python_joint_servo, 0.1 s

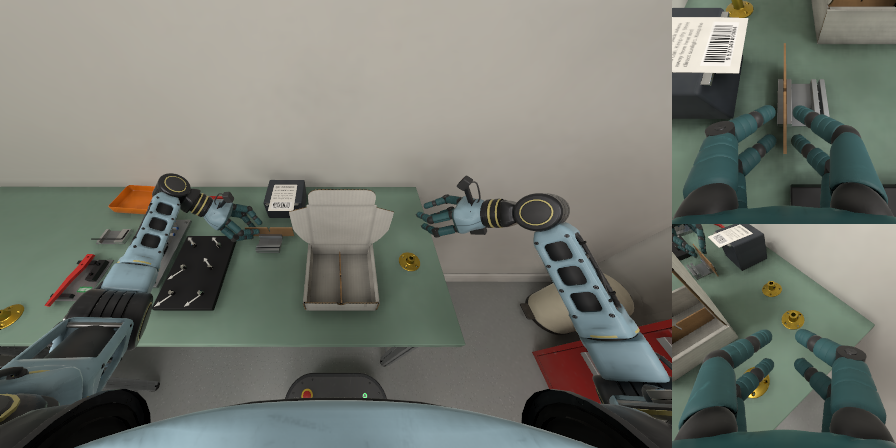R joints 2 45 3 115 76 -69 57, 502 -238 987, 49 59 -64, 77 -64 0, 23, tips 19 -20 131, 19 20 131, -19 20 131, -19 -20 131. L joints 34 30 -12 63 77 -96 0, 533 250 889, 0 -71 -71, -100 1 -1, 17, tips 19 17 131, 19 -17 131, -19 -17 131, -19 16 131. Torso joints 739. Base. Head 0 52. Camera 129 0 1432, 61 0 -79, 0 -100 0
right.servo_j([0.043, 0.779, 0.047, 2.007, 1.319, -1.201, 0.991])
right.gripper.move(0.023)
right.move_thumb(0.019, -0.020, 0.131)
right.move_index(0.019, 0.020, 0.131)
right.move_middle(-0.019, 0.020, 0.131)
right.move_ring(-0.019, -0.020, 0.131)
left.servo_j([0.596, 0.526, -0.204, 1.093, 1.340, -1.682, -0.004])
left.gripper.move(0.017)
left.move_thumb(0.019, 0.017, 0.131)
left.move_index(0.019, -0.017, 0.131)
left.move_middle(-0.019, -0.017, 0.131)
left.move_ring(-0.019, 0.016, 0.131)
torso.move(0.739)
base.move(0.000, 0.000, 0.000)
head.move(0.001, 0.907)

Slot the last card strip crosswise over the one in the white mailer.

right.move_thumb(0.019, -0.019, 0.131)
left.servo_j([0.586, 0.520, -0.206, 1.092, 1.334, -1.668, -0.009])
left.move_thumb(0.019, 0.016, 0.131)
head.move(-0.001, 0.907)
